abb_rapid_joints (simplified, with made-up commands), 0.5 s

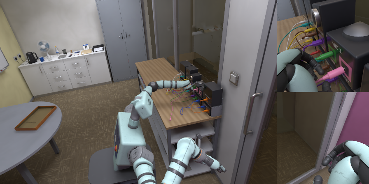R joints 150 122 -95 131 -140 112 -110, 471 -402 243, 46 24 -85, 47 -88 0, 12, tips 14 22 91, 14 57 92, 6 36 62. L joints 119 70 -104 64 -137 81 -75, 756 469 132, 57 0 -82, -1 -100 0, 7, tips 14 -26 90, 15 -54 92, 5 -37 62. Torso joints 97. Base. Camera 105 -897 1013, 8 87 -49, 98 -17 -13
T_ROB_R: MoveAbsJ [149.9,121.9,-95.0,131.3,-139.9,111.8,-109.5], v10, fine, tool0;
T_ROB_R: g_MoveTo 12.5;
T_ROB_R: Set_thumb [14.0,21.7,90.5];
T_ROB_R: Set_index [14.4,57.3,91.5];
T_ROB_R: Set_middle [5.6,36.2,62.0];
T_ROB_L: MoveAbsJ [119.4,70.3,-104.2,63.7,-137.4,80.7,-74.5], v10, fine, tool0;
T_ROB_L: g_MoveTo 7.4;
T_ROB_L: Set_thumb [13.9,-25.5,89.9];
T_ROB_L: Set_index [14.8,-54.3,92.2];
T_ROB_L: Set_middle [5.4,-36.8,61.9];
Set_torso [97.3];
Set_base [0.0,0.0,0.0];

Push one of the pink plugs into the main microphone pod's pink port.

T_ROB_R: g_MoveTo 12.7;
T_ROB_R: Set_thumb [14.0,21.8,90.5];
T_ROB_R: Set_index [14.4,57.2,91.5];
T_ROB_R: Set_middle [5.6,36.5,61.5];
T_ROB_L: MoveAbsJ [119.3,70.1,-104.1,63.3,-137.2,80.7,-74.8], v10, fine, tool0;
T_ROB_L: g_MoveTo 0.5;
T_ROB_L: Set_thumb [14.9,-29.5,90.9];
T_ROB_L: Set_index [15.0,-47.2,92.3];
T_ROB_L: Set_middle [5.4,-36.9,61.6];
Set_base [0.1,0.0,0.0];
